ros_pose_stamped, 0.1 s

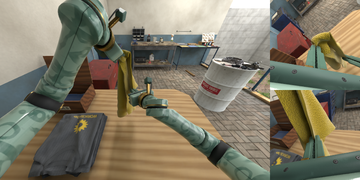R 553 14 1098, 86 44 -26, 45 -89 -2, 3. L 566 76 1288, 83 -14 -54, -50 -59 -63, 2. Base. Head 0 36. Camera 152 0 1395, 81 0 -59, 0 -100 0
right_pose: {position: {x: 0.5525, y: 0.0140, z: 1.0984}, orientation: {x: -0.774, y: -0.179, z: -0.589, w: 0.149}}
right_gripper: {position: 0.0030}
left_pose: {position: {x: 0.5660, y: 0.0757, z: 1.2884}, orientation: {x: -0.769, y: 0.422, z: -0.453, w: 0.160}}
left_gripper: {position: 0.0024}
base: {forward: 0.0000, left: 0.0000, turn_left: 0.000}
head: {pan: 0.001, tilt: 0.630}

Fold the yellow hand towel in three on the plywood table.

right_pose: {position: {x: 0.5552, y: -0.0038, z: 1.1043}, orientation: {x: -0.774, y: -0.224, z: -0.582, w: 0.111}}
right_gripper: {position: 0.0004}
left_pose: {position: {x: 0.5677, y: 0.0786, z: 1.2878}, orientation: {x: -0.759, y: 0.440, z: -0.447, w: 0.178}}
left_gripper: {position: 0.0018}
